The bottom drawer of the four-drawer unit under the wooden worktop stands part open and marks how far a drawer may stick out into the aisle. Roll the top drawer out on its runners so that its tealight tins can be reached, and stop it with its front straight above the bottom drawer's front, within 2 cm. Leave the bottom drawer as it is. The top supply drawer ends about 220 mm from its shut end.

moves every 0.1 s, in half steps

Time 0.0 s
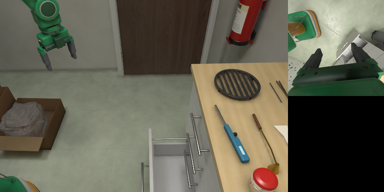C544 R416626423499600500570501571094e373522387

hold
R508506505503502497500
R523520515507504495500
R546538526514506491500
R565556534518510485500
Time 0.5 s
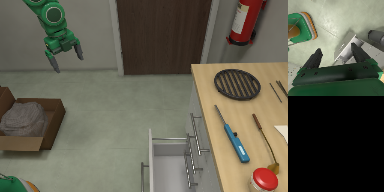C544 R421631426503600505572494569094e377525387

R579564537523512481500
R585564535524514478500
R589562527523516477500
R592562520523518477500
R593562511523518475500
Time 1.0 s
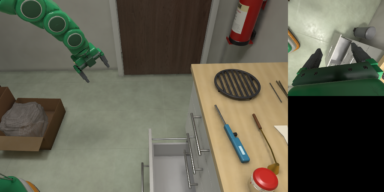C544 R447650435524594524578466553094e390539389

R595556504522520473500
R595552493521520471500
R594550485519520470460
R591544475517522470460
R590540465514522469468
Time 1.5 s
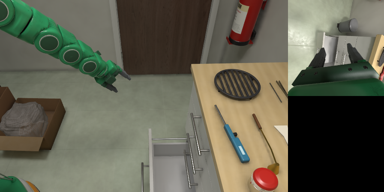C544 R473663431551580532574440530062e402555389

R586540456512522470500
R583538448512522470500e528568507
R581532441510522469500e524570508
R576528434507522468500
R573528425507522466500
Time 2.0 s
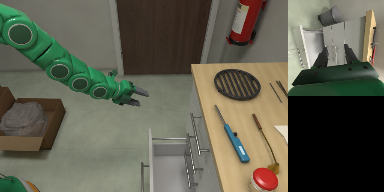C544 R495673416576560525559420511052e410573389

R570524419505522466500
R567518414502522465500
R563516409500522466500
R560516408498522467500
R562512407498520467500
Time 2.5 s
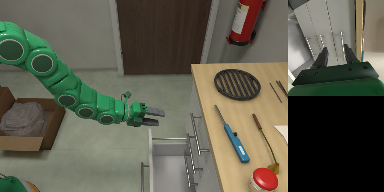C544 R513677393594534509534406501052e421591384

R560514419498516471500
R557510439497512480500
R544506463497508486500
R530506478
R518502491
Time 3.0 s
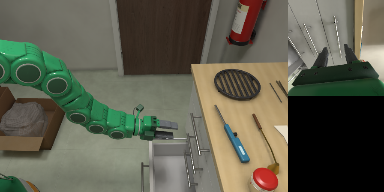C544 R526680381598521501521402500052e430605377

R508498499
hold
hold
R504500499
R527502499
R554504497
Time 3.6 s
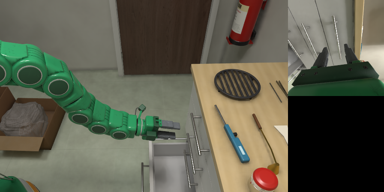C544 R527680381598521501521402500052e432606376

R571508495500502500500
R574510494
R565512498
R551508500
R532510501
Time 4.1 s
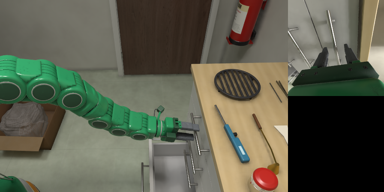C544 R547682380598521500521402500052e441615371

R519506499
R508504499
R504500499
hold
R500498500500500500460
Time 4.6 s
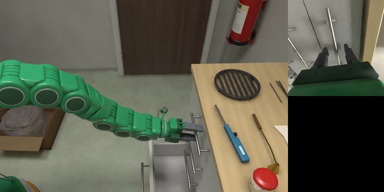C544 R550683380598521500521402500052e442616371

R500500500500500500460
R500500500500500500460
R500498500500500500469
R500498500
hold
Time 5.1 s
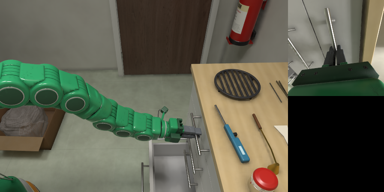C544 R550683380598521500521402500011e442616371

R492500501
R478500499
R460500500
R436500500
R421500499
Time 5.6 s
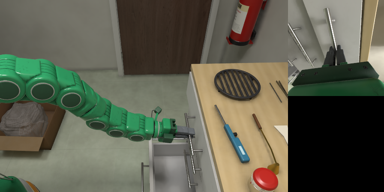C544 R543683380598520501520402500011e438613372

R416500499
R408500498
R405500496
R406500498
R408500498
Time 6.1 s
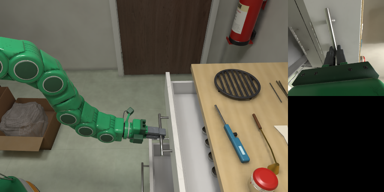C544 R515683380598521502521402500011e424605380

R416500497
R430500496498502501500e463494526
R450500497
R469500496
R482500496
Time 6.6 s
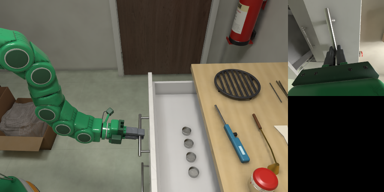C544 R494683380598521502521402500012e415603385

hold
hold
hold
R500500500500500500500
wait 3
R500500500500500500521
hold
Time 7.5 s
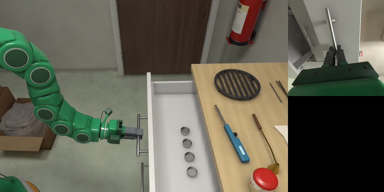C544 R493683380598521502521402500020e414603385

hold
hold
R491496499500500500540
R471492498498502501540
R452490496498502501540
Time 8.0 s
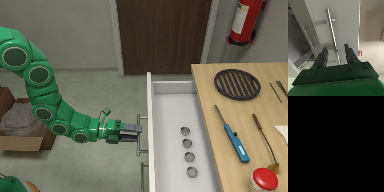C544 R491682379598521502521402500054e413602386

R437488497500502500533
R433488497
R440488499
R451490499
R463492498
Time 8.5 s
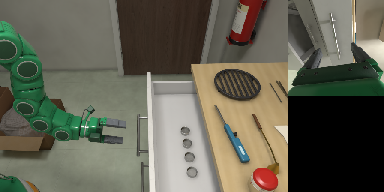C544 R473679379598521501521402500094e405598387

R478494499
R489498500
Re495502508
hold
hold
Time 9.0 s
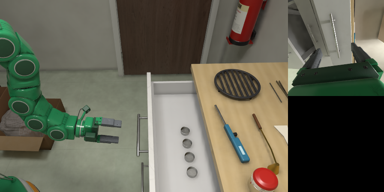C544 R470678379598521501521402500094e403598389

hold
hold
hold
hold
hold
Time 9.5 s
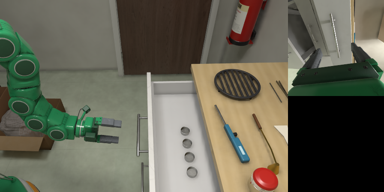C544 R470678379598521501521402500094e403598389

hold
hold
hold
hold
hold
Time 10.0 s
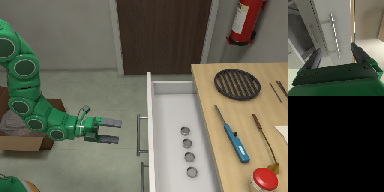C544 R470678379598521501521402500094e403598389

done
